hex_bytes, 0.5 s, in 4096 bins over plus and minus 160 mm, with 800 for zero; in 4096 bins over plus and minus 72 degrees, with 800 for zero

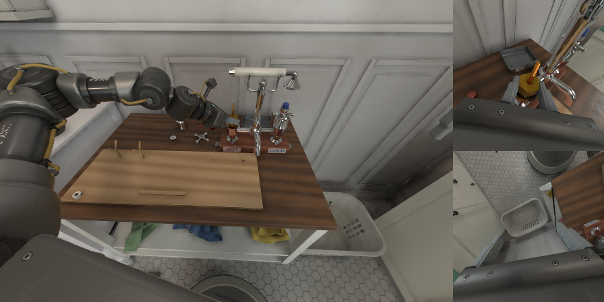R 462 184 225, 0 100 0, -96 0 28, 110. L 22 326 506, 70 54 48, 57 -1 -82, 36. Base. Head 16 44. Camera 456, 0 70 72, 100 0 0

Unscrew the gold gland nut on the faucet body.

7F880B80180080080000080880E7F3ACE809644CFE801800802800800
